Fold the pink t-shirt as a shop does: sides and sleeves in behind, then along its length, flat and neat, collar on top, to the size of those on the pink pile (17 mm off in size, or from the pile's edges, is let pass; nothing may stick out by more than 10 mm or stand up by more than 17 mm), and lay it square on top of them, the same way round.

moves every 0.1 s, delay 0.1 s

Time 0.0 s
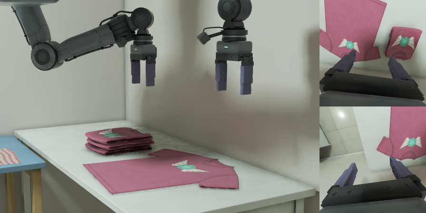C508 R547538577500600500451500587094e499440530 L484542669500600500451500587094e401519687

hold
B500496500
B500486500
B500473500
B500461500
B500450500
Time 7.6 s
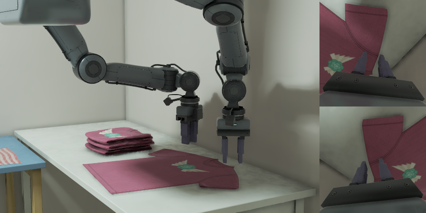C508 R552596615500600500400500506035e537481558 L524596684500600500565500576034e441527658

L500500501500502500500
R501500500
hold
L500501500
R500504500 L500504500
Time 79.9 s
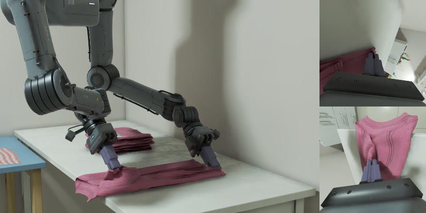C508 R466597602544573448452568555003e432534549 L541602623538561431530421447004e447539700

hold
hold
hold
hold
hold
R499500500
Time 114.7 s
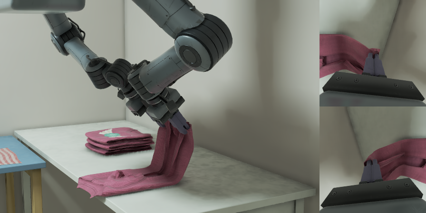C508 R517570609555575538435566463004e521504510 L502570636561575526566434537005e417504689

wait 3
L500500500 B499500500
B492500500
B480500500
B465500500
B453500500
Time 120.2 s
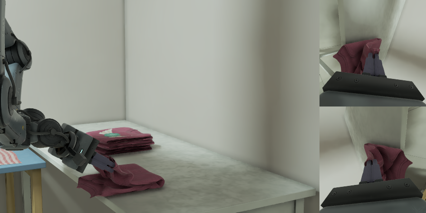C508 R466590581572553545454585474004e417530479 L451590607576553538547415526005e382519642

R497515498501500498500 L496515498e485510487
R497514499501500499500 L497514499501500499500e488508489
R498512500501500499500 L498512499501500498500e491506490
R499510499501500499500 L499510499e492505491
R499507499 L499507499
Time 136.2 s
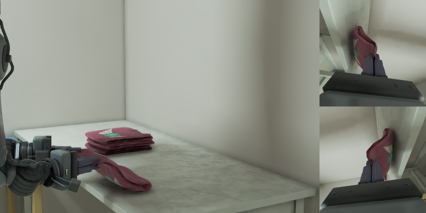C508 R456584575567504575496600499007e410510498 L442585601598504518504400502007e353510602

R500491499496500506500 L500491500496500507500
R497490499496500508500e523496467 L498490498496501508500e483494542
R498488500495500509500 L498488499496501509500e487493540
R501487500495500509500 L500487500495500509500
R501486500495500509500 L501486500494500509500
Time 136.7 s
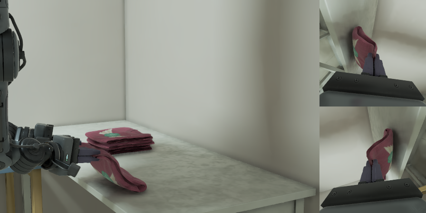C508 R456579575566518573484598491007e422509479 L441580601597518517516402509007e343508622

R500485500495499510500 L500485500494501510500
R500485500494499511500 L500484500494501511500
R500484500494500511500 L500484500494500511500
R500483500494500511500 L500483500494500511500
R501483500494500512500 L500483500494500511500
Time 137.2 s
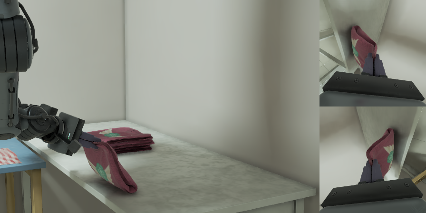C508 R456571575559540570463591479007e431504466 L441571601591540513537410521007e337502637

R501483500493500513500 L501483500493500512500
R500482500493500513500 L500482499492500513500
R497481499492500513500 L497481499492501514500
R495480498492500514500 L495481497492501515500
R492480496492500515500 L493480496492500515500
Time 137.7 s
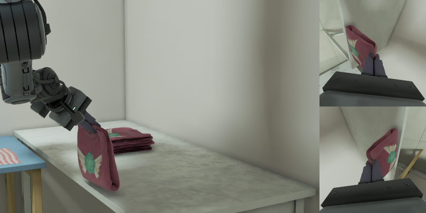C508 R455561574546563563442575468007e438498459 L440561600578563505558425532007e335496648

R491480494492500515500 L490480494492500514500
R488481494492500515500 L488480493492500514500
R486482494492499515500 L488481493492500515500
R488485494493499513500 L489485494493500513500
R490489495494500511500 L490490493494500511500
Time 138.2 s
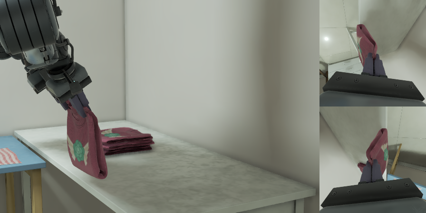C508 R450551572528580553426553458007e444493454 L435551597560580496574447541007e335490657

R489492495495500510500e490505502 L489492493494500510500e503501500
R488493494495500509500e482511507 L489492494495501509500
R488494494495500509500e472517514 L489494494495501509500e507508492
R486495493496500509500e470520522 L486495493495500509500e514509493
R483494491496500509500e479520528 L484494492495500509500e518509494
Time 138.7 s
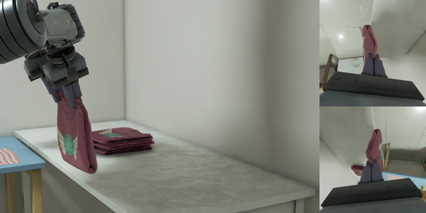C508 R444545568513588545418535454007e438497456 L430545594545588487582465545007e336490656

R482495490495499508500e494516530 L483495490496500508500e518510493
R482495492496499507500e517507525 L483496490496500507500e517507494
R483496493496500507500e553490516 L483497490496500507500e518504499
R482498490496500507500e569478511 L483496489496501507500e522499505
R482498487495499508500e560476510 L482496488496501507500e523496508
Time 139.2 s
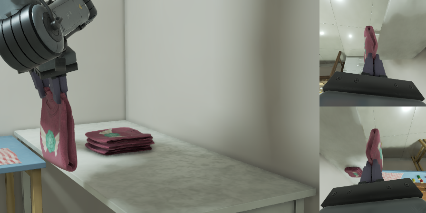C508 R435542564502592539415522453007e443501467 L421542590534592481585479548007e344494655

R478499487495499508500e543480511 L479498488496500508500e521495509
R478498489496500508500e531484511 L479498489496500508500e518493509
R480499489496500507500e521489509 L481499490496500507500e515493510
R482499490496499506500e516492507 L482499490497500506500e513493509
R482499491497499506500e513492506 L483499491497500505500e512493508
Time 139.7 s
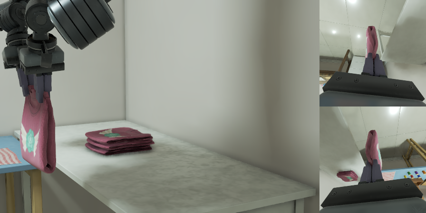C508 R426540558491594532413508452007e464491472 L411540584522594475587493549007e354491660

R485500492498500505500e512492504 L486499492497500504500e510492508
R491500495498500503500e507495503 L491500495e507495505
Re502498502 Le503498501
L500500500500500501500
hold
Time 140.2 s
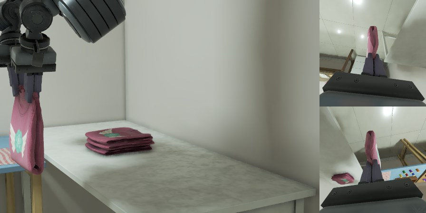C508 R420540554485595528413501451007e469488474 L405540581517594472587499549007e358488663

L500500500
hold
hold
hold
hold
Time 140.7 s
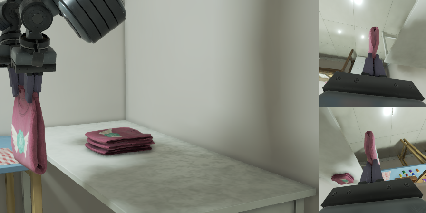C508 R420540554485595528413501451007e469488475 L405540581517594472587499549007e358488663

hold
hold
hold
hold
hold
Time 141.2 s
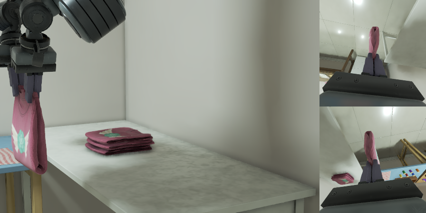C508 R420540554485595528413501451007e469488475 L405540581517594472587499549007e358488663

hold
hold
hold
hold
hold
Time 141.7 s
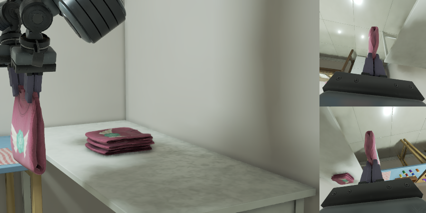C508 R420540554485595528413501451007e469488475 L405540581517594472587499549007e358488663

hold
B502502500
B506506501
R500500501 B512512502
B518518503
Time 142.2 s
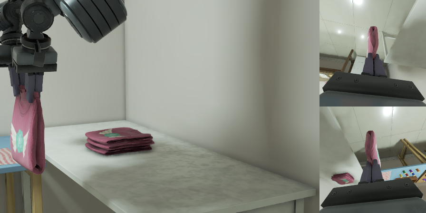C508 R420540555485595528413500451007e469488476 L405540582517594472587499549007e359488665

B523524503
B527529504
B532534505
B536538505
B540542506
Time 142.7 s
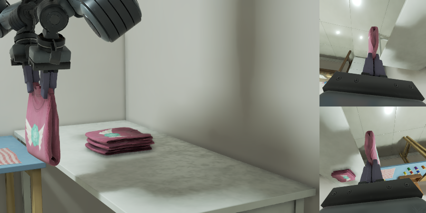C508 R424540575484595528414500450007e475488496 L409540601517594472586499550007e362488683

B543545506
B545548507
B547550507
B548550507
B548550507
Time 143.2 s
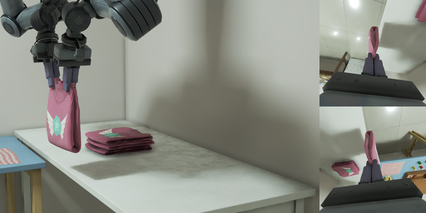C508 R433540614483595528415501447007e485488532 L417540639518594472585499553007e367488716

B547550507
B546549507
B544547507
B542545506
B539541505
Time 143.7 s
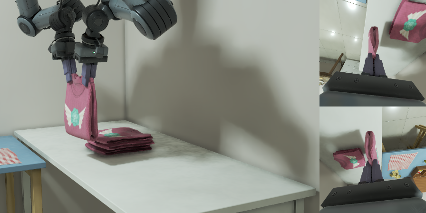C508 R441540651483595527416501445007e495488571 L424540676518594473584499555007e372488752

B536537505
B532533505
B527528504
B521523503
B516517503
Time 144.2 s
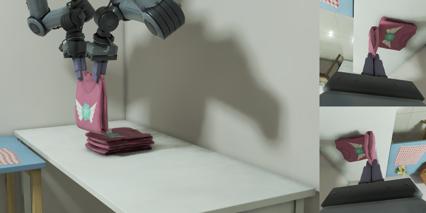C508 R445540677482595527417501444007e501488600 L428540702519594473583499556007e375488778

B511512502
hold
hold
hold
hold
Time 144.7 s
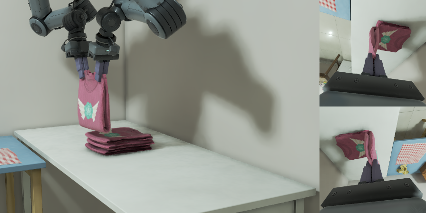C508 R446540682482595527418500443007e502488608 L429540707519594473582500557007e375488786

hold
hold
hold
hold
hold
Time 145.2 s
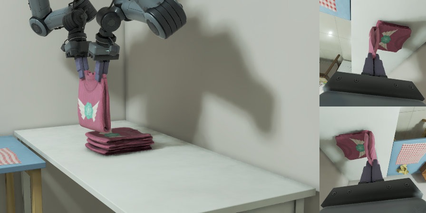C508 R446540682482595527418500443007e502488607 L429540707519594473582499557007e375488785

hold
hold
hold
R499502500499500501500 L500503500499500501500
R499505501499500502500e504497500 L499505501499500502500e499495505
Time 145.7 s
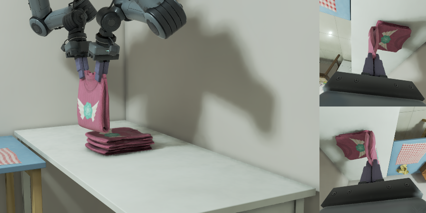C508 R446540682482595527418500443007e502488608 L429540707519594473583500557007e375488785

R499507501499500502500e506495500 L498507502499500502500e501493507
R500507501498500502500e505495500 L500507501498500502500e500494507
R498507501498500503500e504496501 L499508501498500503500e500494505
R498508501498500504500e505496501 L499508502498500503500e501494505
R499508501498500503500e505496501 L499508501498500503500e502495505
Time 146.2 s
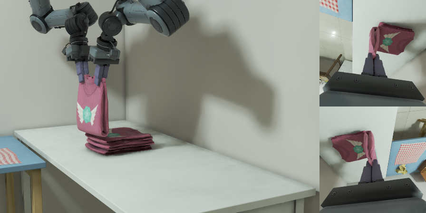C508 R445544683478595524418495443007e504487608 L428544708515594471582505556007e375485788

R499508502498500503500e505497502 L499507501497500504500e502495505
R499507502498500504500e503498502 L499507502497500504500e501497503
R499506502498500504500 L499507502498500504500e500499502
R500506501497500504500 L499506501497500504500e502499501
R501505502497500505500 L501505502497500505500e504500501
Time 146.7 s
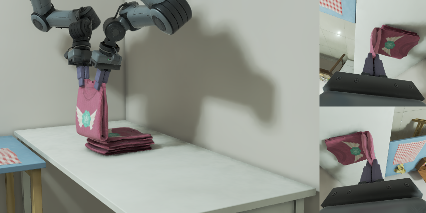C508 R445548684472594520418487444007e506485609 L428548709508594466582513556007e376483790

R505504505497500505500 L505504505497500505500
R508503506496500505500e509493509 L509503506496500505500
R511503507496500506500e514489512 L512503508496500505500e514494505
R515502509497500506500e512490510 L514502509497500505500e520491508
R516502509497500505500e508494509 L515502509497500506500e522489508
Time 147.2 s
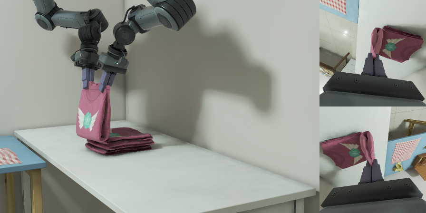C508 R449550687462592514420475445007e509483613 L432550712500592460580524555007e380482791

R515503509496500505500e509492512 L515503509496500506500e521489507
R514504509496500506500e511490514 L514504510496500506500e517492504
R514504509497500505500e508492512 L514504509496500505500e514496501
R512505508497500505500 L512505507497500505500e514495501
R511506507496500505500 L511507508497500505500e516493502
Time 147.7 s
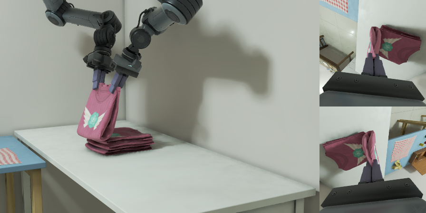C508 R457552692454588508423465447007e514478619 L440552717490588454577536553007e390478794

R512507508497500504500 L512507508497500504500e515495501
R511507508497500504500 L511507508497500504500
R510508506497500504500e503496513 L510507507498500504500
R510508507498500504500e506492514 L510508507498500504500
R511508507498500504500e504494513 L510508506497500504500
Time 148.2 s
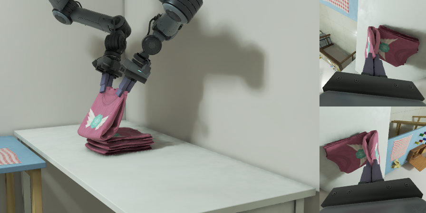C508 R462556696447585503426455450007e515478625 L446556721484585449574545550007e398476794

R509507506497500503500e501498513 L509508505497500504500e513498497
R508507505498500503500e501498512 L508507506498500503500e514495499
R508507505498500503500e502497512 L508506506499500503500e513495499
R507506504498500503500e502496512 L507506505499500503500e512496498
R506505504e501496511 L506506504498500502500e511496498
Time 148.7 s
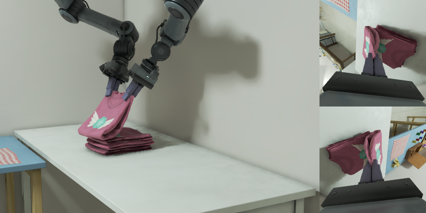C508 R467560700442581499429449451007e517476633 L450560724478581446571551549007e405475792

R504503502499500501500e501497506
R501501501 L501501501
hold
hold
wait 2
L499500499
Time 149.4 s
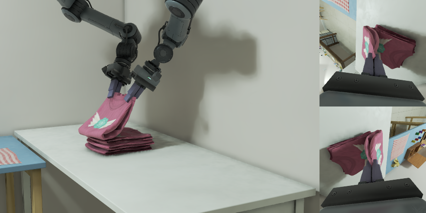C508 R468562700440580498430447452007e517474636 L452562725477580445570553548007e408474792

hold
hold
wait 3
R502502502 L502502502
R505504503 L505504504
R507505505 L508506505
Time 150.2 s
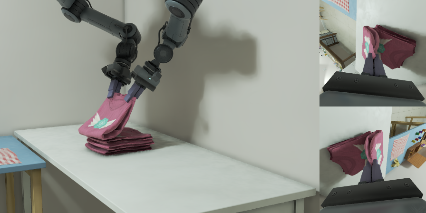C508 R469562700440580498430447452007e517475636 L452562725477580445570553548007e408474791

R508506505 L509506505500500501500
R509508506 L508507506
R509509506 L509509506
R509509506 L509510506
R509510506 L509510506
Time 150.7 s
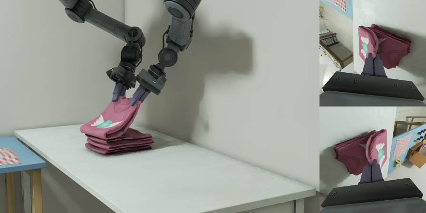C508 R473566703440580498430447452007e516475640 L456566728477580445570553548007e413475789

R509512506 L508511506
R508512505 L508512506
R507512504 L507513505
R506513504 L506513504501500500500
R505514504 L505514503
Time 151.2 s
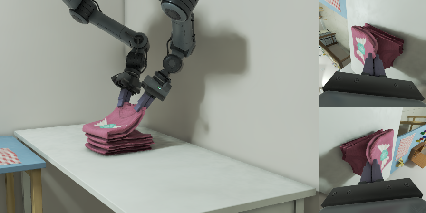C508 R478572706440580498430447452007e513476646 L461572731477580444570554548007e418476784

R504514503 L505514503
R504514502 L505514503
R504514503 L504514503
R503514502 L503514502
R503514502 L502513502
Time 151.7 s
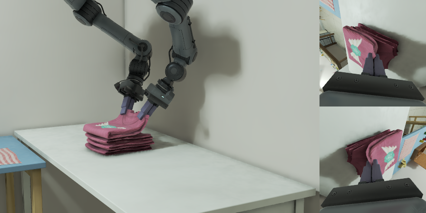C508 R480580708440580498430447452007e509478653 L463580733477580445570553548007e423478779

R502513501 L502513501
R502512501 L502512501
R501511501 L501511500
R501509501 L500509501
R500505500 L500505500
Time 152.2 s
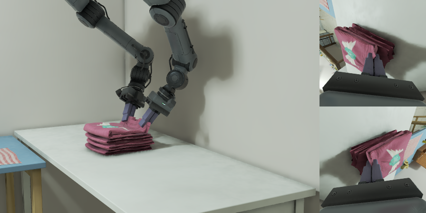C508 R481587709440580498430447452007e504480659 L465587734477580445570553548007e427480772

hold
hold
hold
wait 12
R500501498500500500525 L499501499500500500525
hold
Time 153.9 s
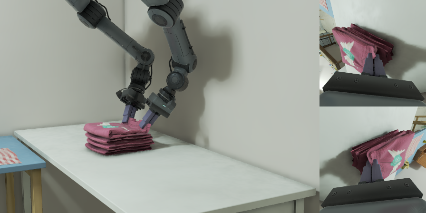C508 R481588709440580498430447452007e503480661 L465588734477580445570553548007e428481771

hold
hold
L499499499
L500500500
R501499501 L500499500499500499500
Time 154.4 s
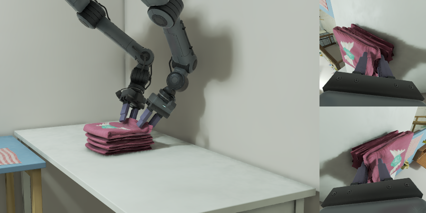C508 R481588709440580498430447452031e503481660 L465588734477580445570553548032e427481771

R501499501500500499500
R501499501501500498500 L501499501501500498500
R502499501502500497500 L502499501502500497500
R504498502503500497500 L504499502502500497500
R505498503503500497500 L505499504503500497500
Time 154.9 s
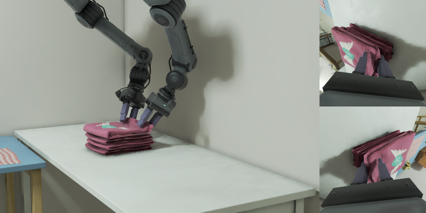C508 R482587709442582500429449451032e505480658 L465587734479581446571551548032e425480774

R506499504502500496500 L507498504503500496500
R506499505502500496500 L507498504502500496500
R506498505502500497500 L506499505502500496500
R508498504502500497500 L506499505502500497500
R507499504503500497500 L507498504502500497500
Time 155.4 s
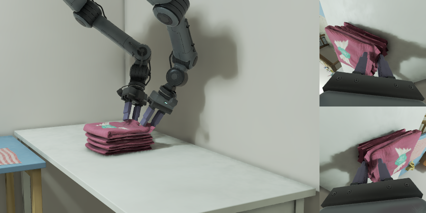C508 R486586712448585504426457449032e507479654 L468587737485585450575543551032e423479777

R506498504503500496500 L507498503502500496500
R506497504503500496500 L506498504503500496500
R505497505503500496500 L505497505503499496500
R506497504502500496500 L506496504503499496500
R506496504503500496500 L505496503503500496500
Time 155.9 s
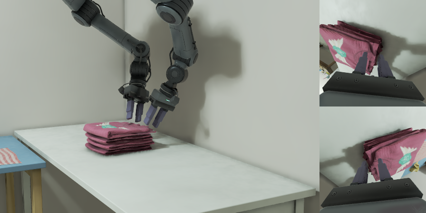C508 R489585714454589508423465447032e510478651 L472585739492589454577535553032e421478780

R506495503503501496500 L506495503503500496500
R506495502502501496500 L506495503502500496500
R505495504503500496500 L505495504502500496500
R505495504503500496500 L505495505503500496500
R503496502 L504496502
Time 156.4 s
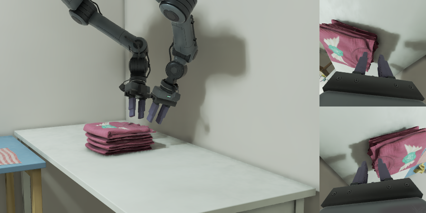C508 R492582716462591513420474445032e513477646 L475582741498591459580526555032e417477784

hold
hold
hold
R497500498500499499500 L496500498501500499500
R493499495500499498500 L493499496502501499500
R490499493500500497500 L489499494502501499500
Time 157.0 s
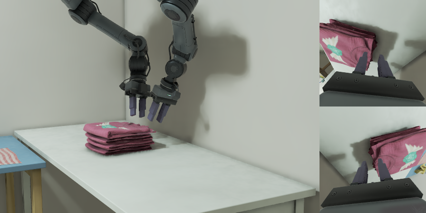C508 R492582716463592514420476445032e513476645 L475582741500592461580524555032e416476785

R490499493501500496500 L489499493503501498500e491498507
R489499493501500496500 L488499493504500498500
R487500492500499496500e502499492 L488499493504500498500
R487500492500500496500 L486500493504501498500
R487500492500500496500 L486500492504501498500
